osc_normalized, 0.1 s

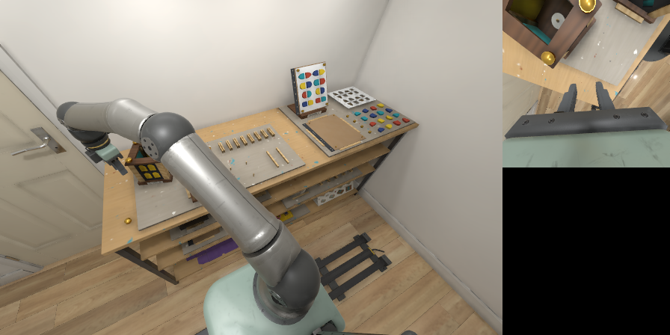R 608 354 204, 0 0 -100, -88 -48 0, 34. Base. Camera 2 116 727, 58 -29 -76, -44 -90 0

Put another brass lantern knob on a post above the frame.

[0.003, -0.009, 0.038, 0.000, 0.000, 0.014, 0.38, 0.000, 0.002, 0.000]
